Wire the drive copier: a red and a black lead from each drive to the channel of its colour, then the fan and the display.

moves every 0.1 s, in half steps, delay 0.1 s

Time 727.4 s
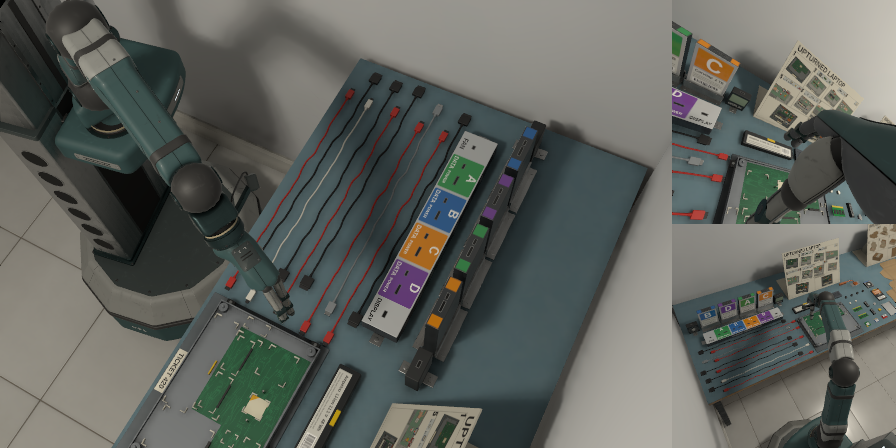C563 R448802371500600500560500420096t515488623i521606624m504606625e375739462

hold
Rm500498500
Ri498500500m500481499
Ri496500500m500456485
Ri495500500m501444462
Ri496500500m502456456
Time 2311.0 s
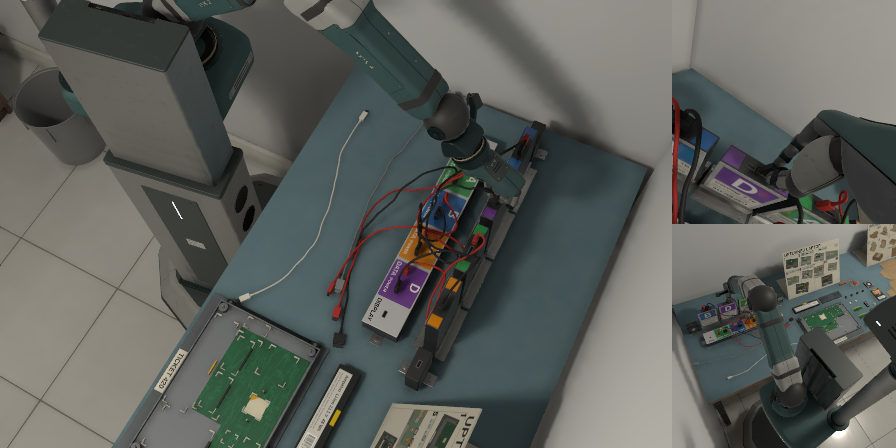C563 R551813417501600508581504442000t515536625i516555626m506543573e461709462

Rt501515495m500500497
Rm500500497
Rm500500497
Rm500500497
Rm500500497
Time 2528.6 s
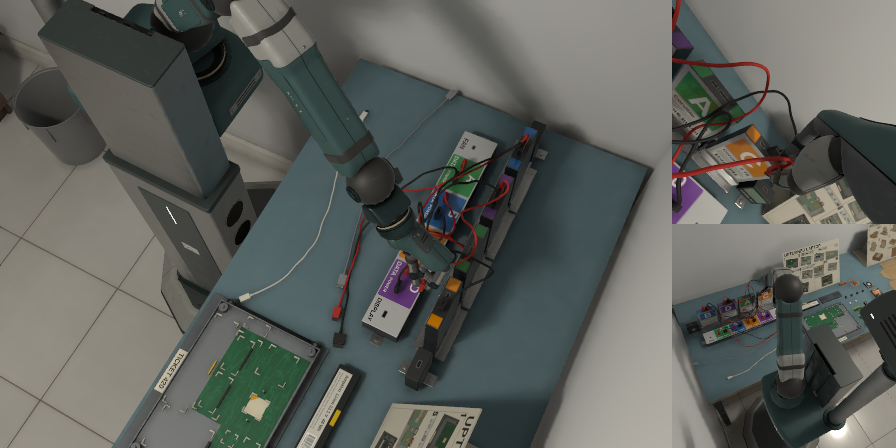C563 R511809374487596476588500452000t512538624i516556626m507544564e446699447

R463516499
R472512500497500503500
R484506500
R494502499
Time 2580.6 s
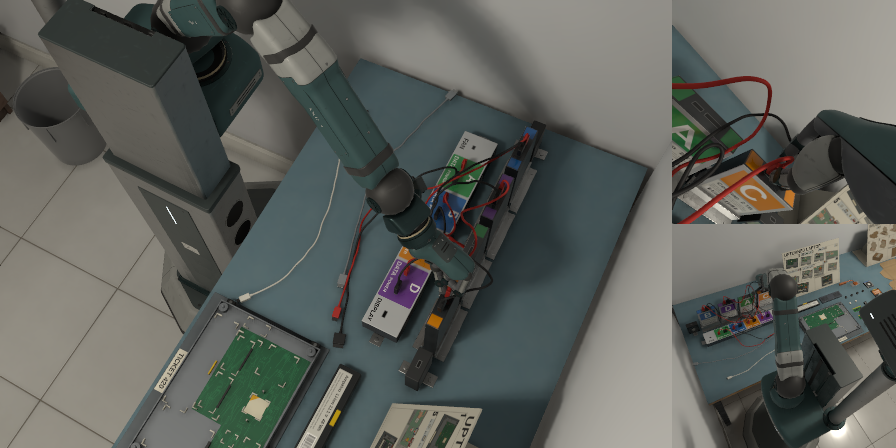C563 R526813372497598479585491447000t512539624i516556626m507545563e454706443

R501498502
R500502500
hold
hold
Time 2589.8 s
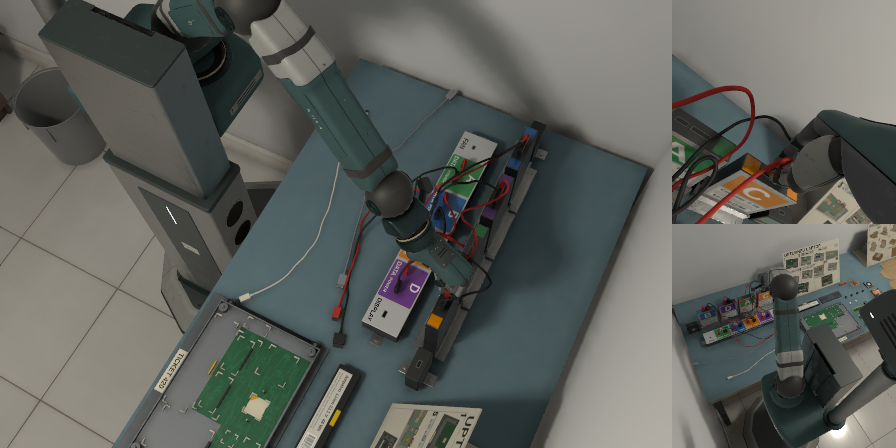C563 R525813372500599488576492436000t513539625i517556626m507544563e453706443

hold
hold
hold
hold
R499498496
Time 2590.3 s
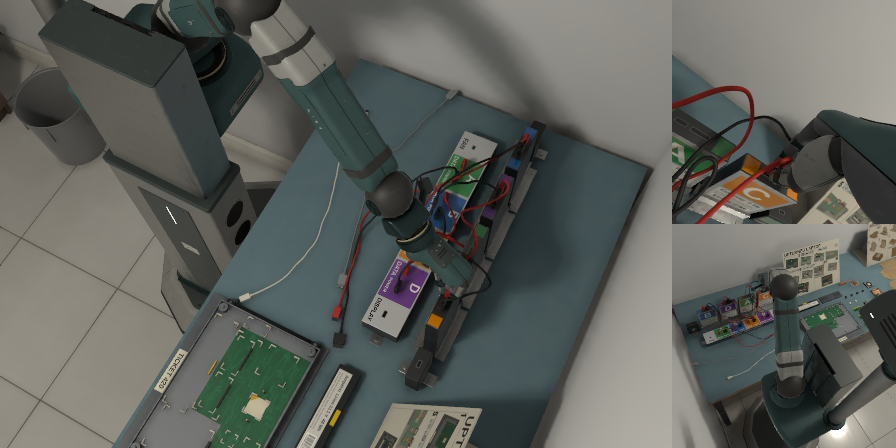C563 R525813372500599488576492436000t513539625i517556626m507544563e453706443

R499498493
R498502494
hold
R500502500
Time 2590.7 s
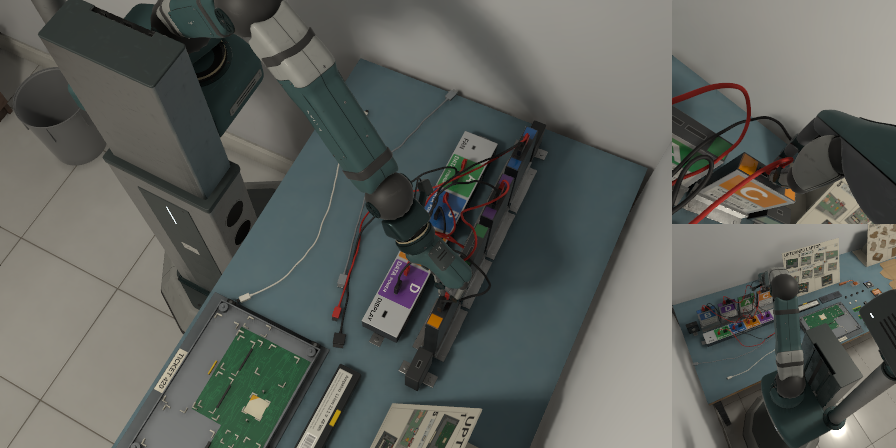C563 R525813371500599488576492436000t513539625i517556626m507544563e453707442

hold
hold
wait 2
R500502500
R500504500
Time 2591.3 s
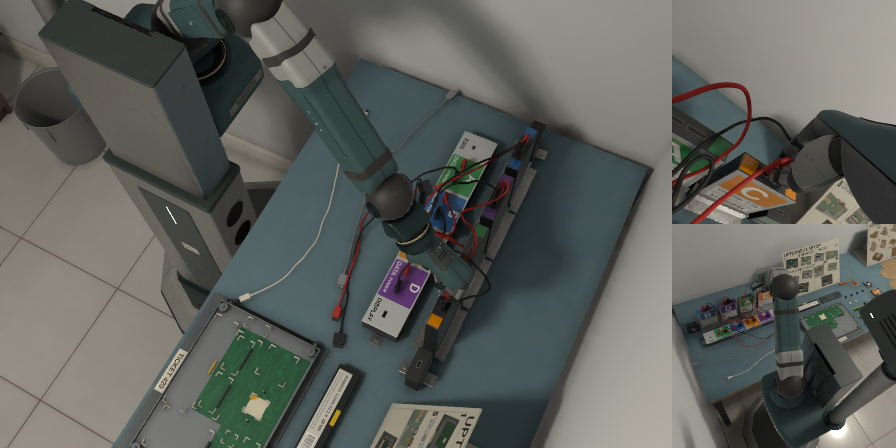C563 R525813371500599488576492436000t513539625i517556626m507544563e453707442

R500506500
hold
hold
R500502500
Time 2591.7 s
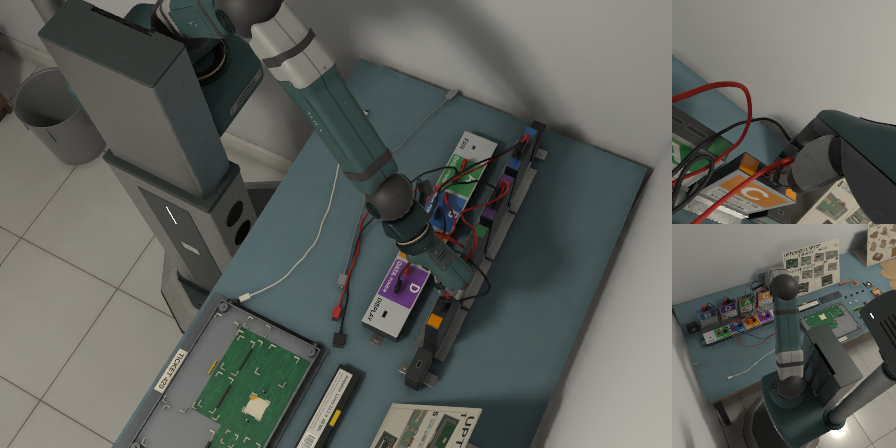C563 R525813371500599488576492436000t513539624i517556626m507544563e453707442

R500498500
R500494500
R500492500
hold
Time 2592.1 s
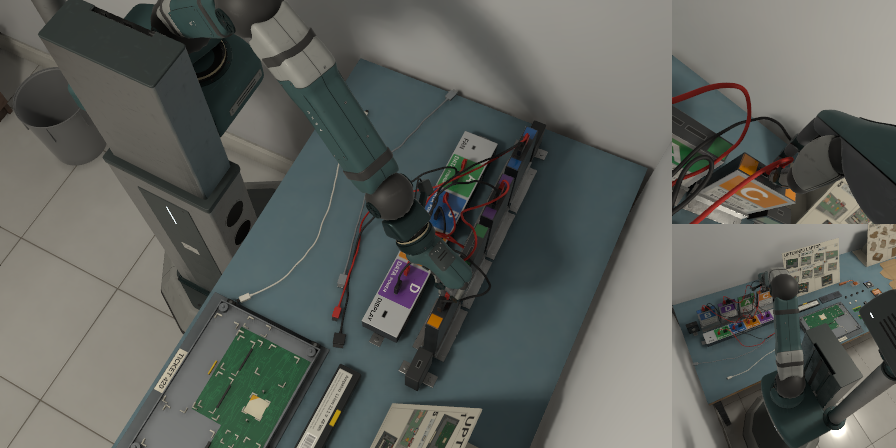C563 R525812371500599488576492436000t513539625i517556626m507544563e453707442

hold
hold
hold
R483484504495492507500t503513496i501487495m500501500
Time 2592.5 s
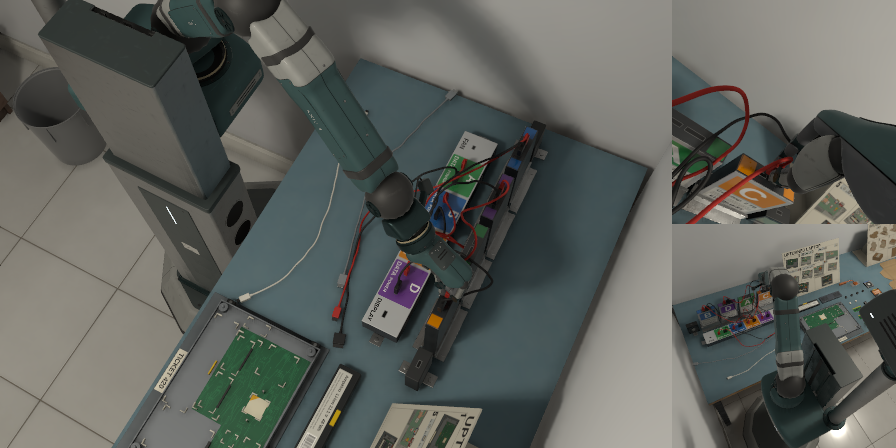C563 R525812371500599488576492436000t513539625i517556626m507544563e453707443

R464472509491484515500
R449476513490478519500
R442494511488478520500
R441510507488482517500
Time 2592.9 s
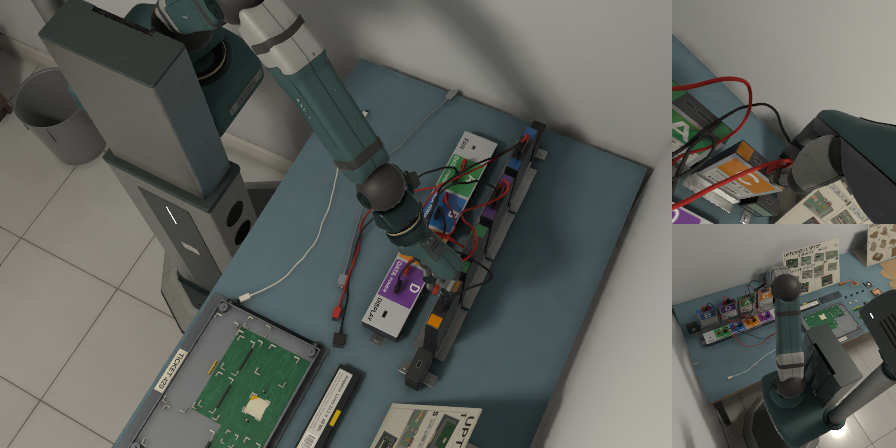C563 R517808373492598481584497446000t512538625i516556626m507545563e448701446

R443518506490488513500
R451518504494494508500
R462516500495498504500
R480508498
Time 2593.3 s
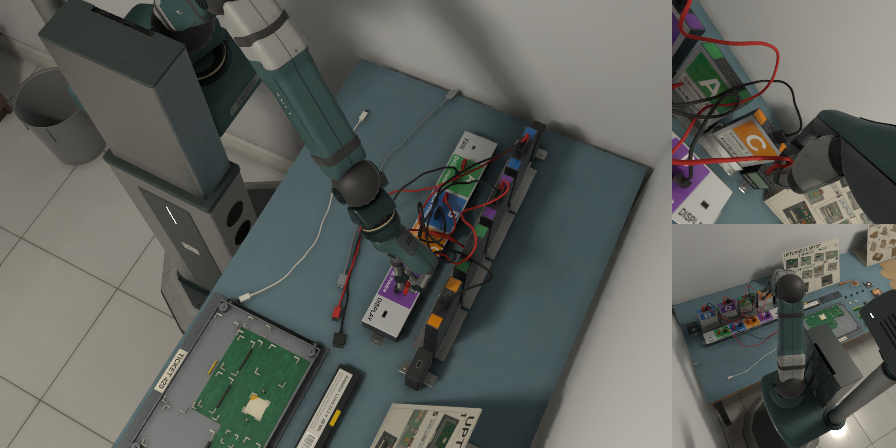C563 R506811374486596474588500453000t512538625i516556626m507545563e445699446

R493502498
hold
hold
R485538504500506497500
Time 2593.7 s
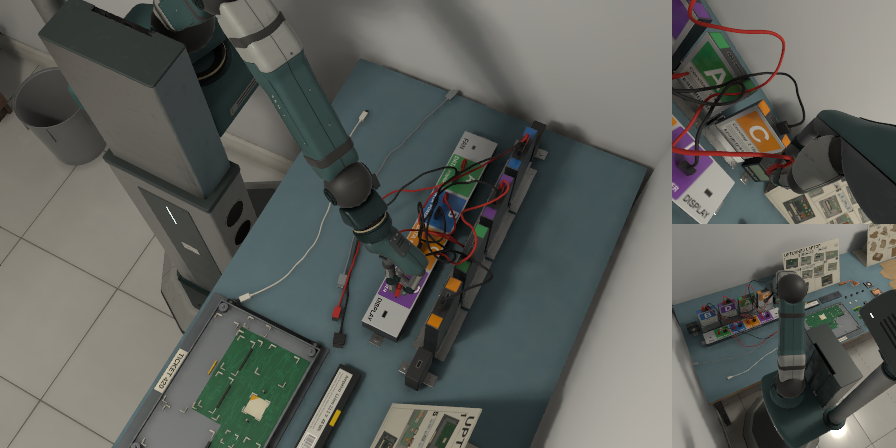C563 R504812373486595473588500453000t512538625i516556626m507545563e444699446

R471576508499510493500
R469592510498512491500
R477586506498512488500
R485576507498512488500
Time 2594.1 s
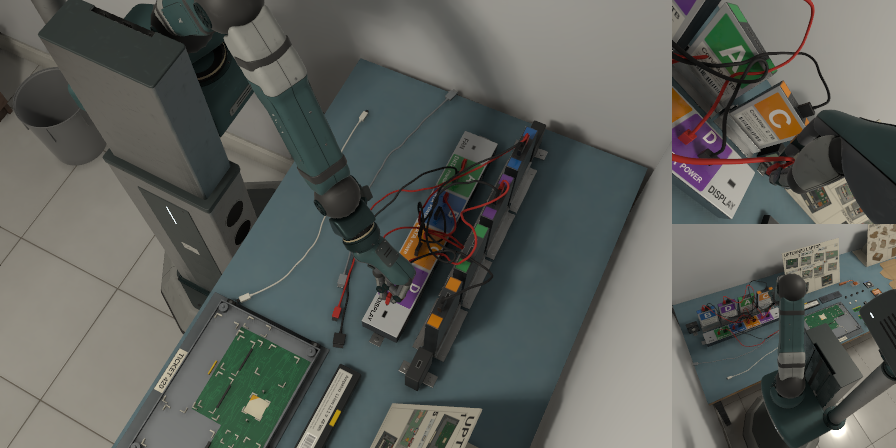C563 R499829375490596474584494446000t512538625i516556626m507545563e448706439

R494564505498508488500
R497548503499504493500
R498536501500502497500
R498520501
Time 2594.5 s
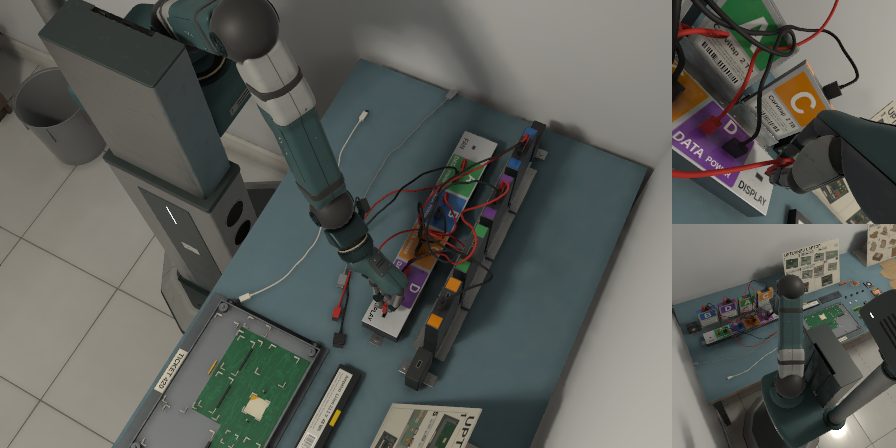C563 R498840376494596474581490442000t512538625i516556626m507545563e452713434

hold
hold
hold
R502500499502502499500
R503502500504504499500
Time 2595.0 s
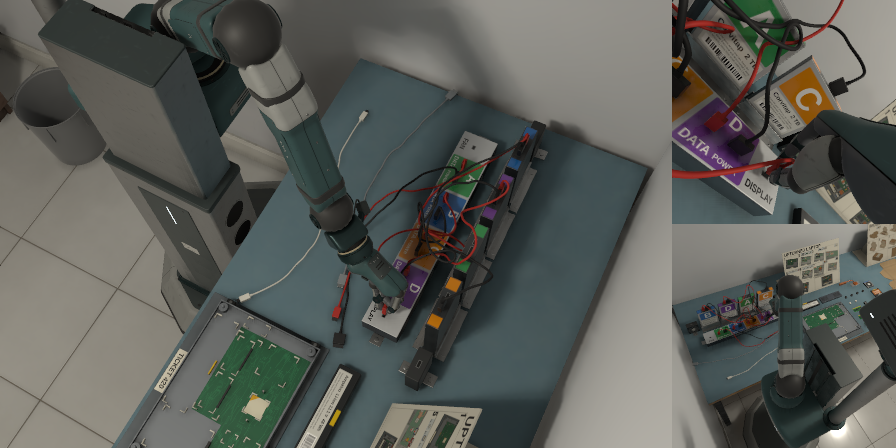C563 R498841376494596474581490442000t512538625i516556626m507545563e452713434

hold
hold
hold
R502498499502502499500
hold
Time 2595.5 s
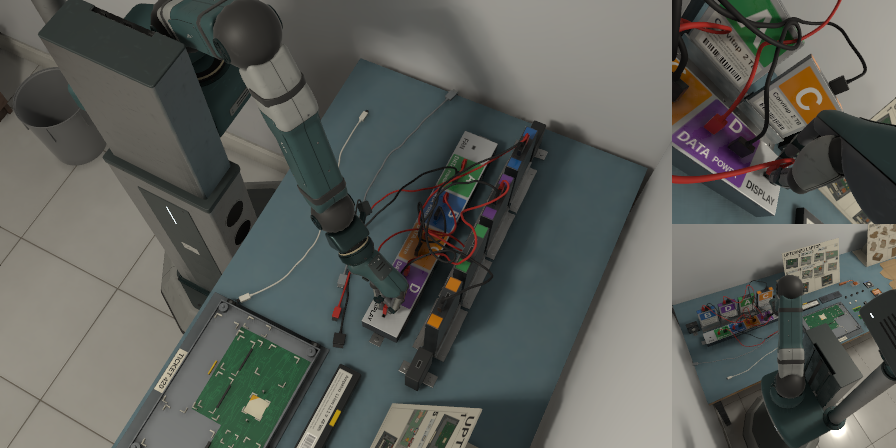C563 R498841376494597476580490440000t512538625i516556626m507545563e452714434

R502500499502502499500
R500500500502502499500
R500500500502502499500
hold
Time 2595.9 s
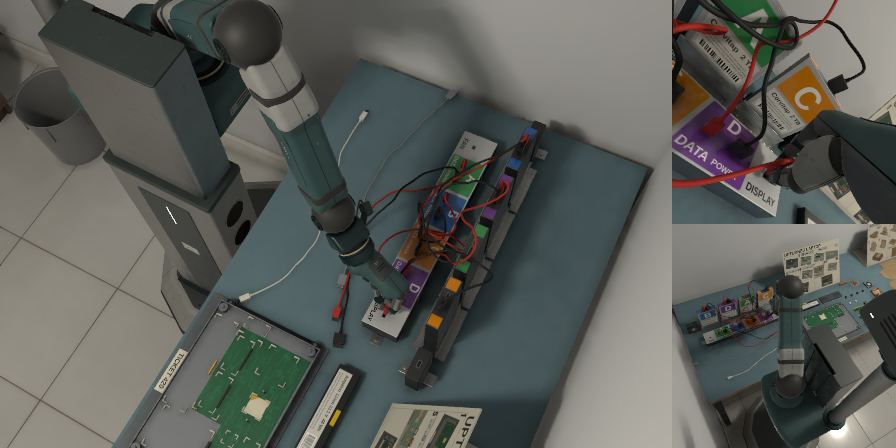C563 R498841376494597477579490439000t512538625i516556626m507545563e452714434

hold
hold
R501500502497496503500
R501498504494492502500
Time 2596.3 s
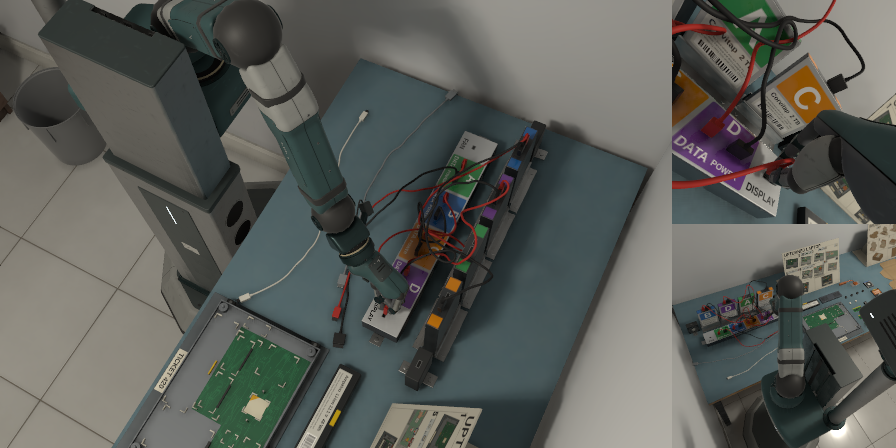C563 R499841376494597477579490440000t512538625i516556626m507545563e452714434

R500500503493490504500
R498500501494490505500
R498500501495494504500
R500500500498498501500
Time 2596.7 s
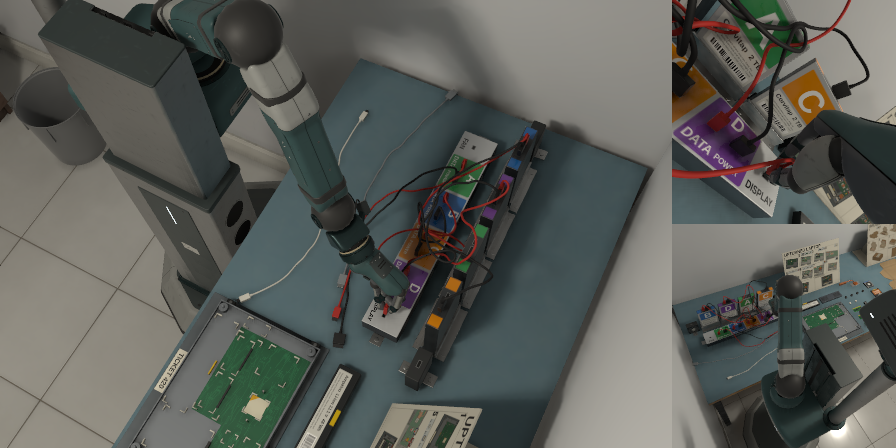C563 R498841376493596472583490445000t512538625i516556626m507545563e452714434

hold
hold
R498500501
hold
R498500501
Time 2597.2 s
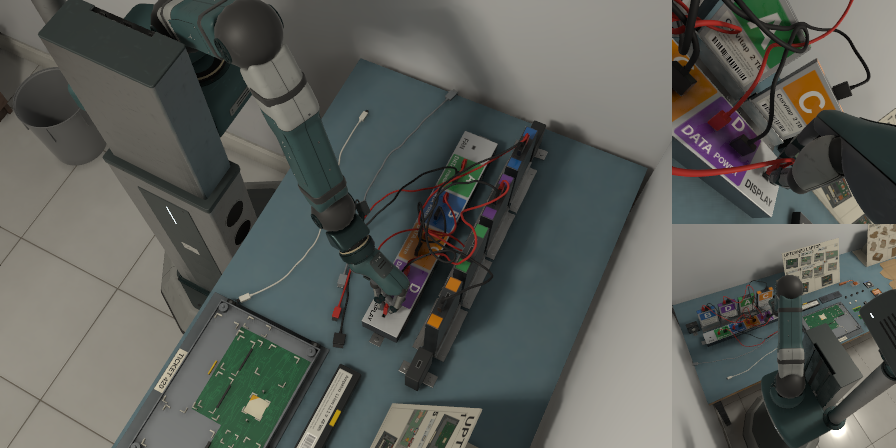C563 R498841376493596472583490445000t512538625i516556626m507545563e452714434

R498502501
hold
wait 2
R500502500
R499502498
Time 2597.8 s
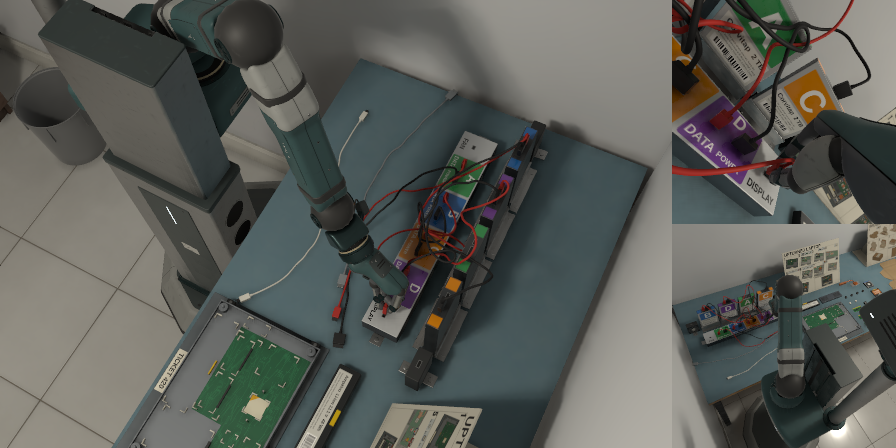C563 R498842376493596472583490445000t512538625i516556626m507545563e452714434

R499504498
R500506500
R500504500
hold
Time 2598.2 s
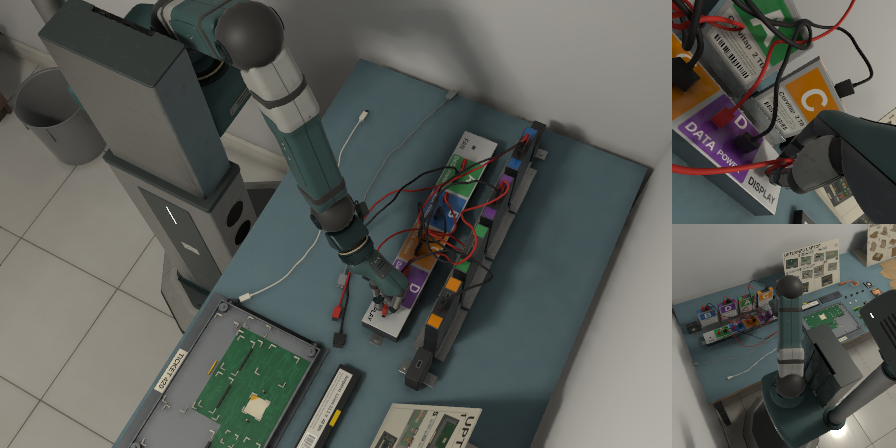C563 R498843376493596472583490445000t512538625i516556626m507545563e453715433

hold
hold
R500500500502502499500
R502500499
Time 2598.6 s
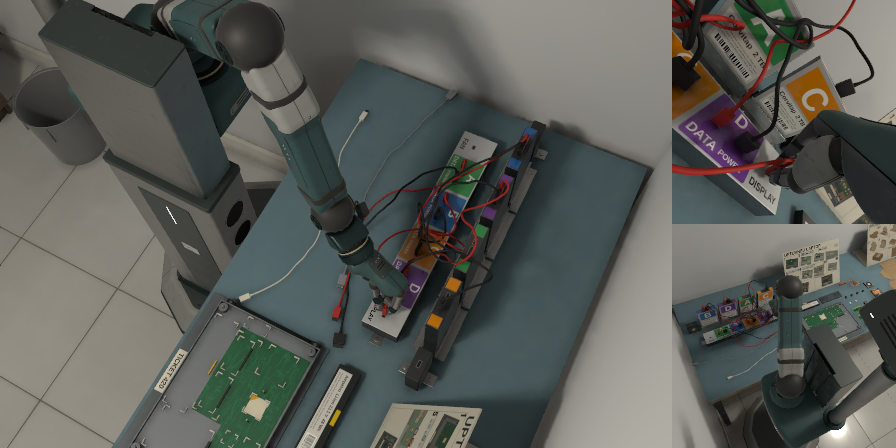C563 R498843376493596472583490444000t512538625i516556626m507545563e453715433

R500500500503504497500
R500502500503504497500
R500500500504506499500
R500500500506506498500
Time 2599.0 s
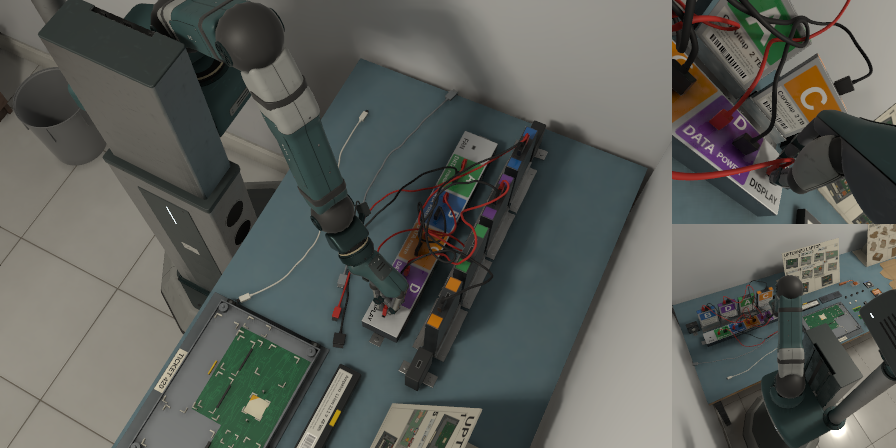C563 R498843376493597475581490442000t512538625i516556626m507545563e453715433

hold
R500500500503504497500
hold
hold
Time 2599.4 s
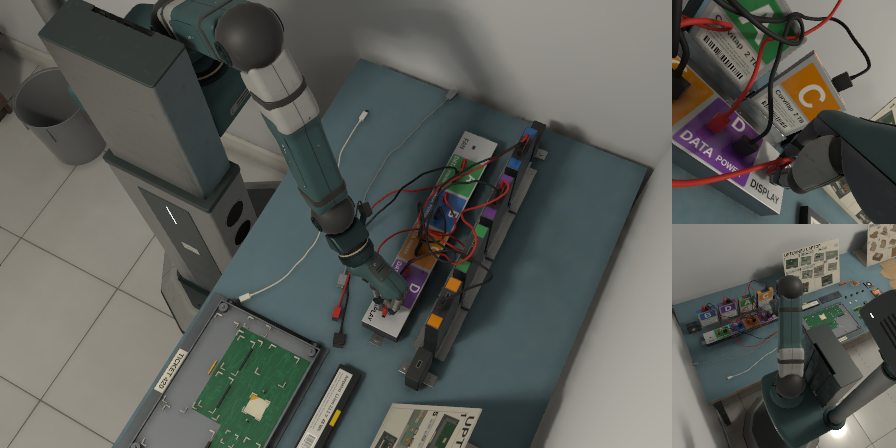C563 R498843376494597477579491439000t512539625i516556626m507545563e452715433

R503500500
R503500500502502499500
hold
hold
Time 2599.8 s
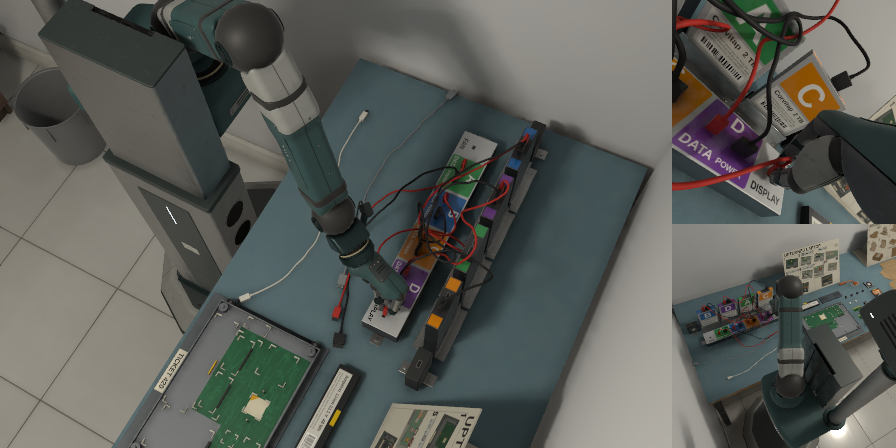C563 R498843376495597478578491438000t512539625i516556626m507545563e452715433

hold
hold
hold
R500502500503500503500
R502504499505500503500
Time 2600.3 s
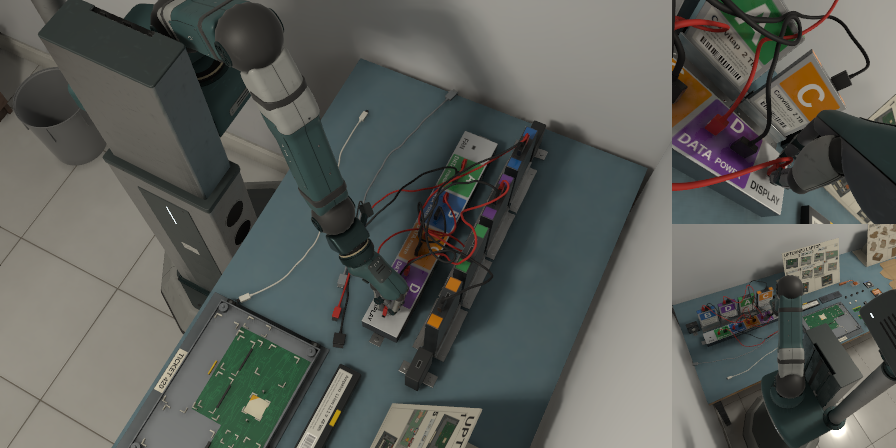C563 R498843376494598479578492438000t512539625i516556626m507545563e452715433

hold
R501502502
hold
R501504502
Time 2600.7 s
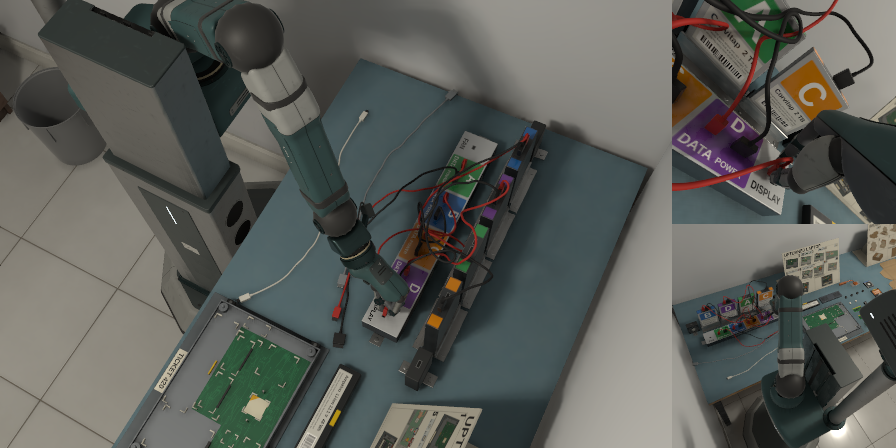C563 R498843376493598480578493438000t512539625i516556626m507545563e453715433

hold
hold
Rt505513496
R503506500
hold
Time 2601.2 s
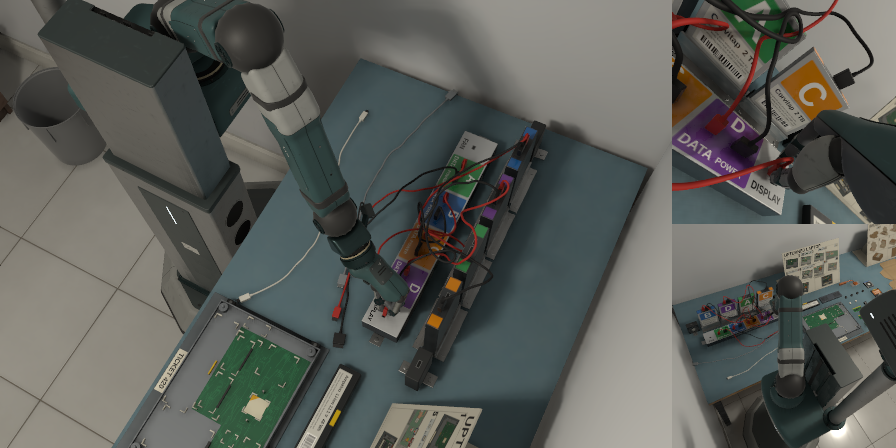C563 R498844376493598480578493438000t512539625i516556626m507545563e453715433

R501506502
hold
hold
R501508502500498500500
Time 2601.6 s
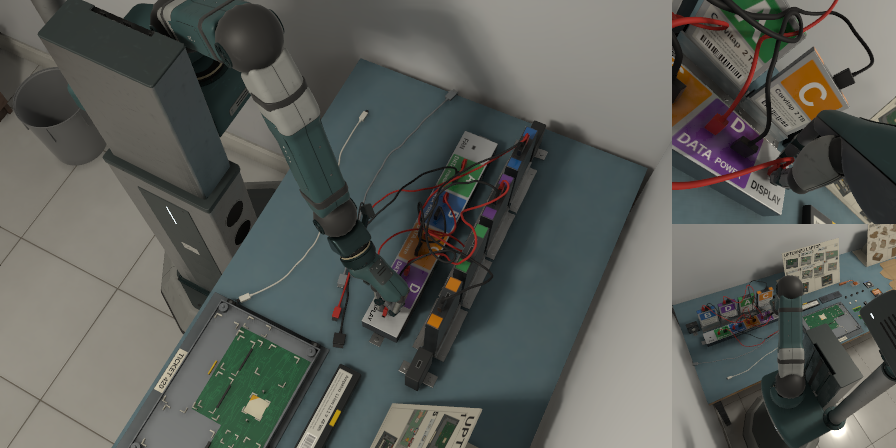C563 R498844376493598480578493438000t512539625i516556626m507545563e453715433

hold
hold
R501510502494492505500
R501510504489484509500
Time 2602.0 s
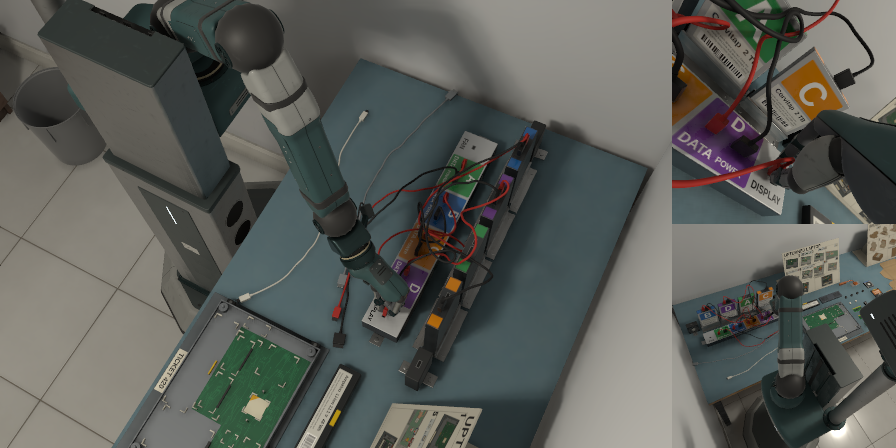C563 R498844376493598479579493439000t512539625i516555626m507545563e453715433

R501510504486480511500
R500510503486482511500
R498510501492488506500
R500512500
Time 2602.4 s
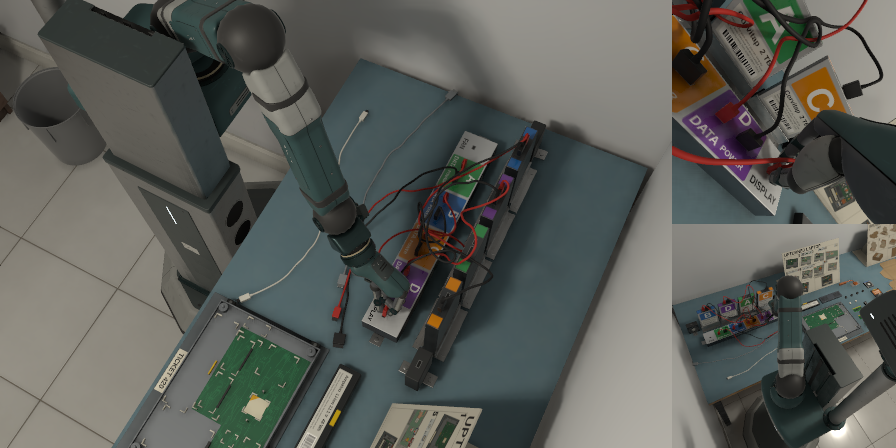C563 R498844376490594469586493450000t513538625i516556626m507545563e453716433

hold
R500510500
hold
hold
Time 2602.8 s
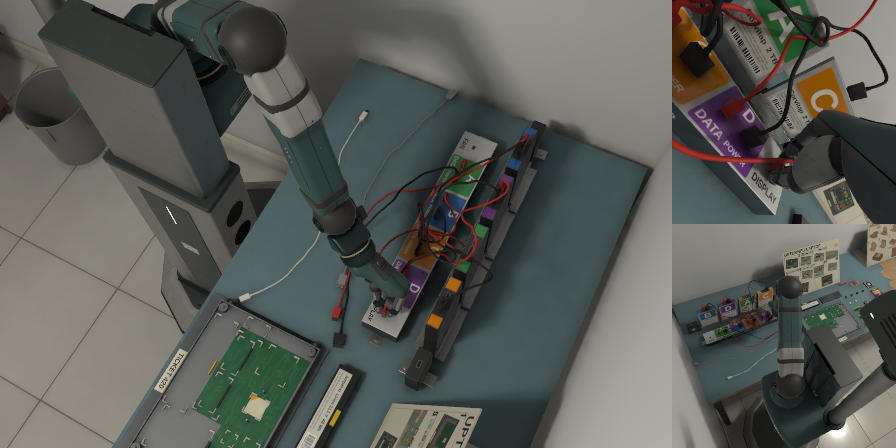C563 R498845375489594468587493451000t513538625i516556626m507545563e454716432

R501506502
hold
R500500500500500500500
hold
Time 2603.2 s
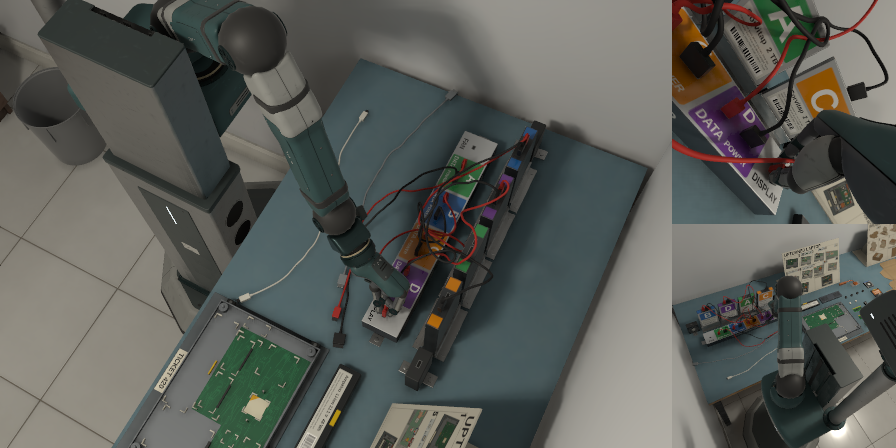C563 R498845375489594468587493451000t513538625i516556626m507545563e453716433

hold
hold
R500500500
hold
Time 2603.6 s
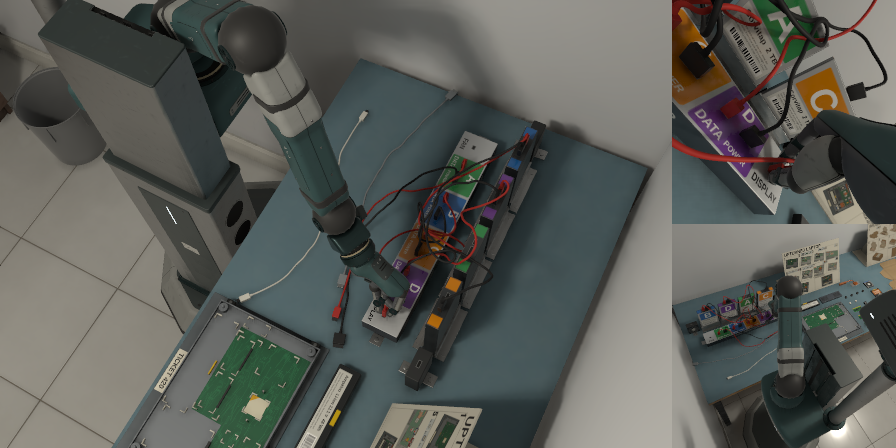C563 R498845375489594468587493451000t513538625i516556626m507545563e453716433

hold
hold
hold
R500506500t503511497i502490497m500499501
R503510500t502501498i500499498m500500502
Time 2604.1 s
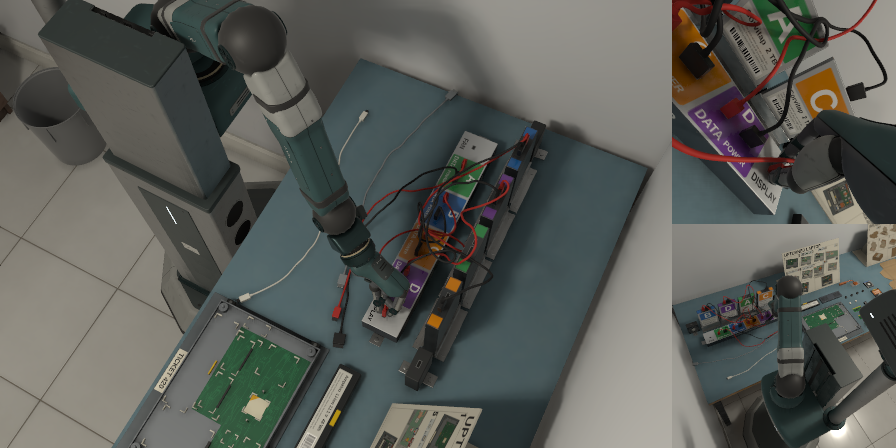C563 R498845375489594468587493451000t513538625i516556626m507545563e453716432

Rt502492499i499508499m500497507
R501508502501500502500t502490500i499511500m499499506
Rt503489500i499511500m499499507
Rt503489501i499506501m499500506
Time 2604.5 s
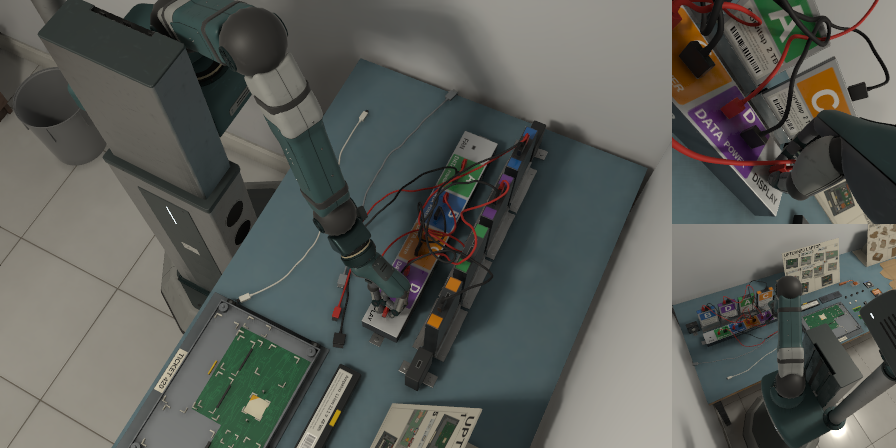C563 R498845375489594468587493451004t513534624i515563625m506543568e454716432

Rt504490501i500501500m500500506
Rt503491501m500501507
Rm500501507
Rt503493501m500501507
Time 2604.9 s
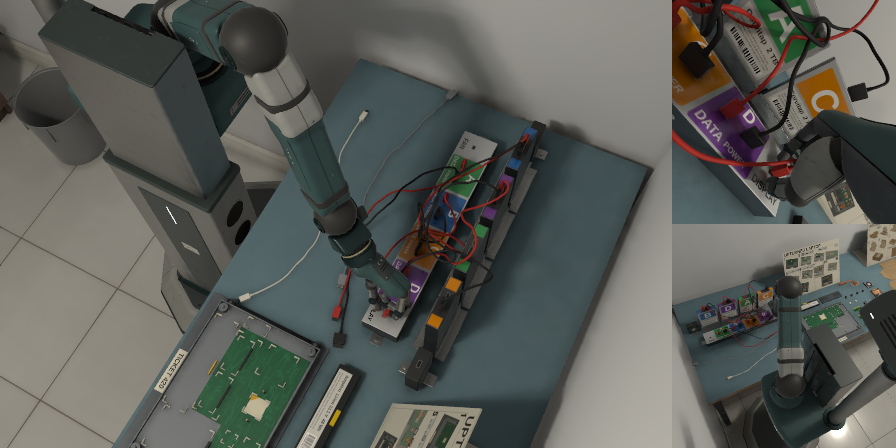C563 R498845375489594468587493451013t514527624i515567626m506543574e454716432

hold
Rt503495501
R500500503
R502488506t503496502
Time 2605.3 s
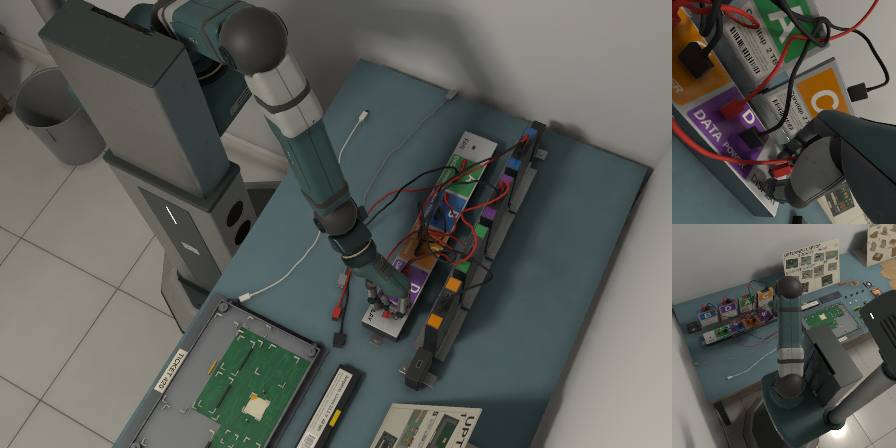C563 R498845375489594468587493451014t515526624i515566625m506544579e454716433

R505470509500498500500
R507452512t499504500
R510436518502498499500t498505499m500500498
R512426524503498497500t498505499m500499498
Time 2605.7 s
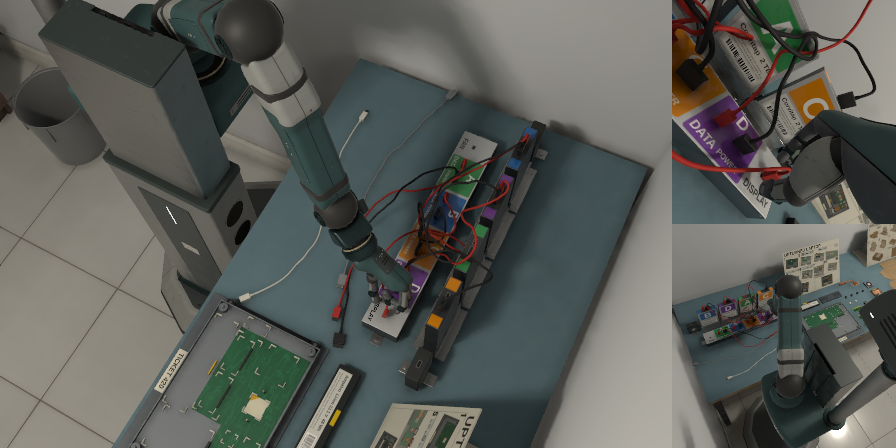C563 R499837377490594468588494452016t517523625i515566625m506544580e451709438

R511436522m500499498
R506468513m500499498
Rm500499498
Rm500500498
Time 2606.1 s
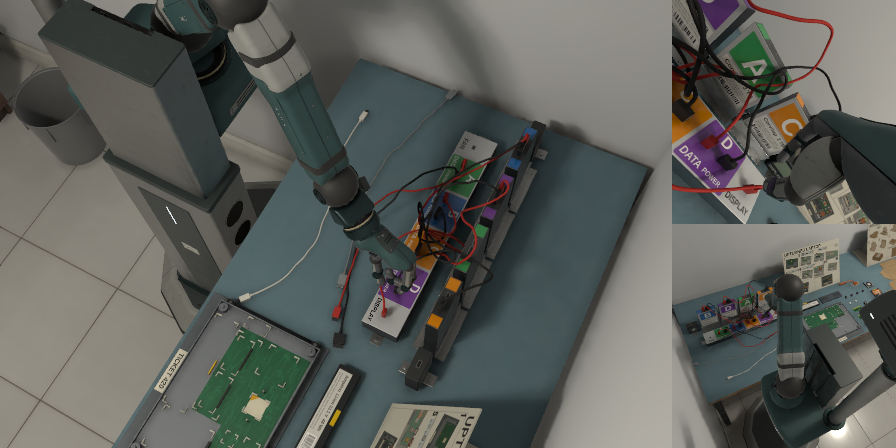C563 R501827381491595469588493453012t515527624i515566625m506543577e448703443

Rm500500498
hold
hold
B494500500
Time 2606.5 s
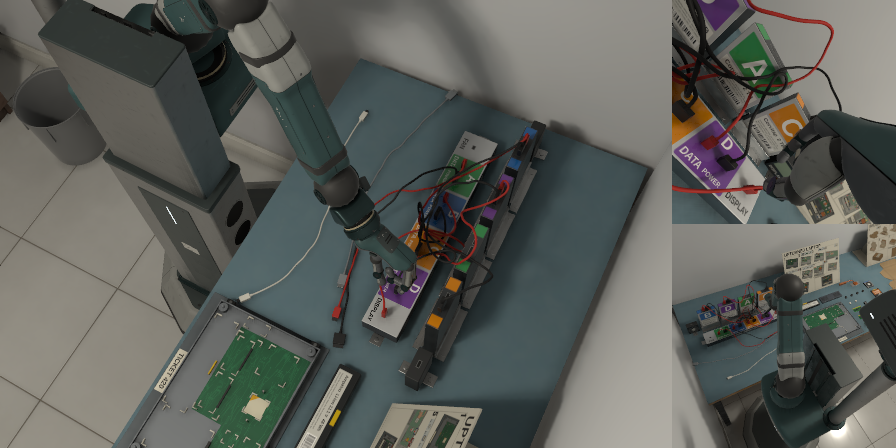C563 R501827381491595469588493453012t515527624i515566625m506543575e448703443

B485500500
B473500500
B463500500
B454500500
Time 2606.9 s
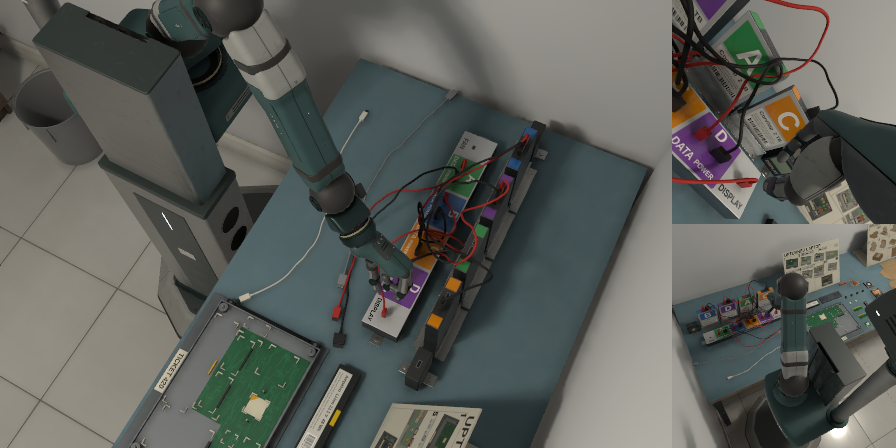C563 R497827374491595469588493453012t515527624i515566625m506543575e443703434

B446500500
B440500500
B435500500
B433500500
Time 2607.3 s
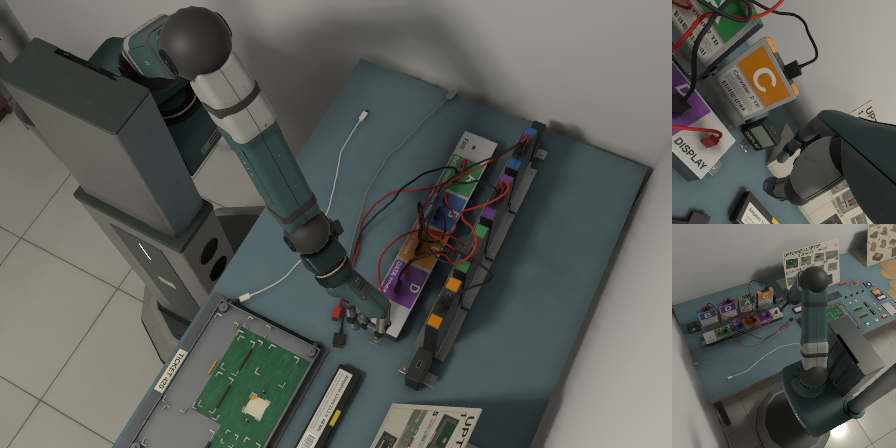C563 R486827354491595469588493453012t515527624i515566625m506543575e431703412

B432500500
B432500500
B435500500
B440500500
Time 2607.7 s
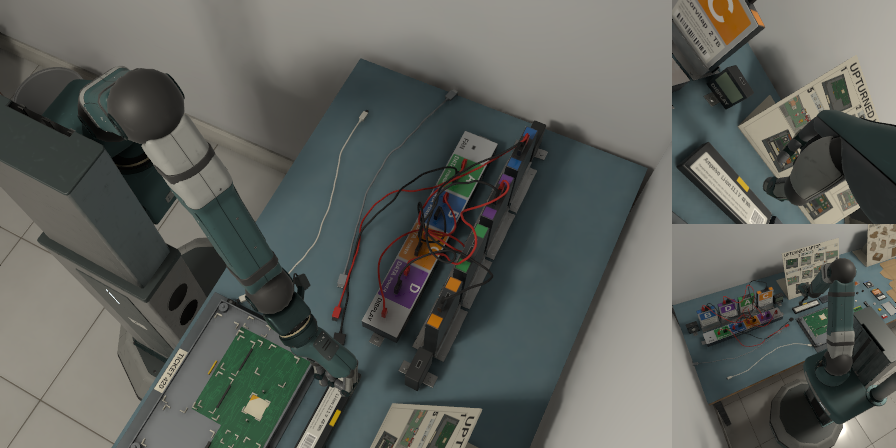C563 R471827328491595469588493453012t515527624i515566625m506543575e417703387

B447500500
B455500501
B464500501
B474500500
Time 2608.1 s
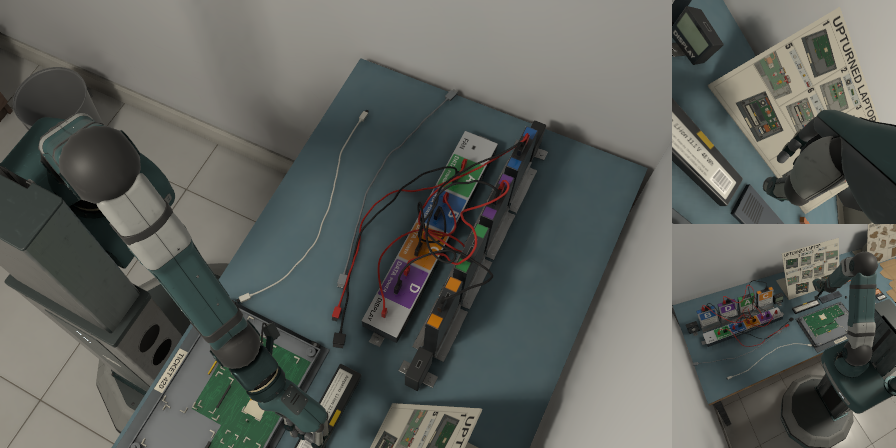C563 R460827310491595469588493453012t515527624i515566625m506543575e407703370

B485500500
hold
hold
hold
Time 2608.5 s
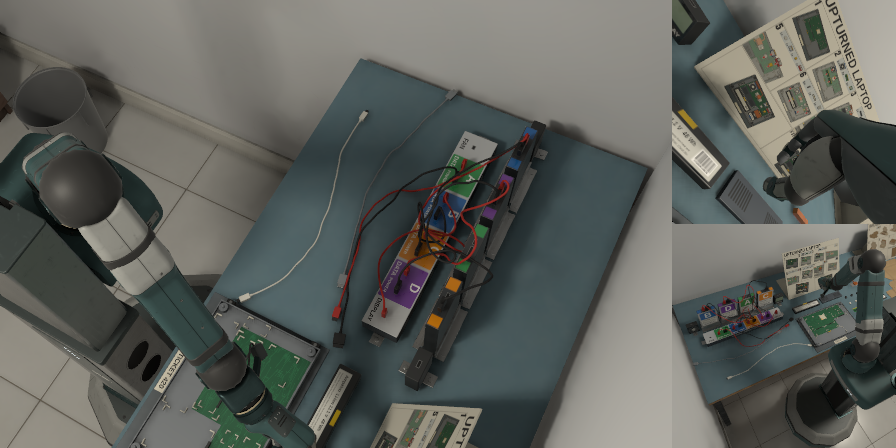C563 R458827305491595469588493453012t515527624i515566625m506543575e405703367

hold
hold
hold
R529500533506500495500
